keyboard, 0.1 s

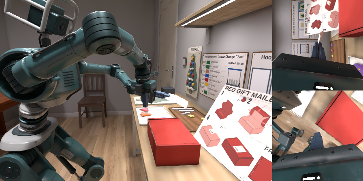R 43 227 708, 11 98 14, 80 0 -60, 0. L 163 207 782, 89 14 -43, -4 98 21, 0. Base. Camera 398, 0 22 98, 100 1 0

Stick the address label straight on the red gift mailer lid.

L> x1 B -4 -6 -0.5
